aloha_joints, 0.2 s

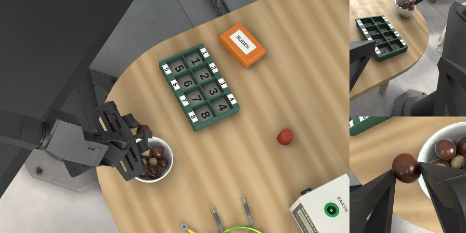R joints 27 11 117 47 40 121, 388 -192 89, 8 57 -82, 80 -53 -29, 26. L joints 23 -11 137 87 49 66, 321 194 206, 18 -89 -41, -97 -22 5, 66. Camera 625 -545 1199, -16 35 -92, 88 47 3
[0.400, -0.198, 2.394, 1.526, 0.850, 1.155, 1.00, 0.480, 0.195, 2.048, 0.823, 0.690, 2.116, 0.39]

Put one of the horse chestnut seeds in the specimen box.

[0.400, -0.198, 2.394, 1.526, 0.850, 1.155, 1.00, 0.569, 0.238, 2.003, 0.891, 0.618, 2.036, 0.34]
